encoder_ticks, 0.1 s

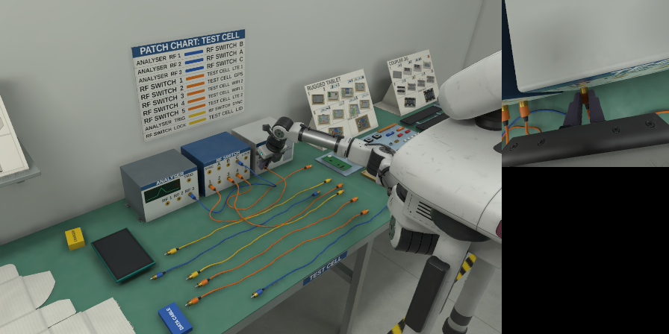R joints 49 85 -84 75 72 -71 26, 937 -128 853, 43 0 -90, 0 -100 0, 13. Torso joints 582. Base. Camera -65 755 1666, 66 -54 -52, -62 -78 2
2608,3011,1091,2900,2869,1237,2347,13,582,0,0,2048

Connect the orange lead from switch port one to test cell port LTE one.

2611,3011,1092,2906,2871,1236,2343,28,582,0,0,2048
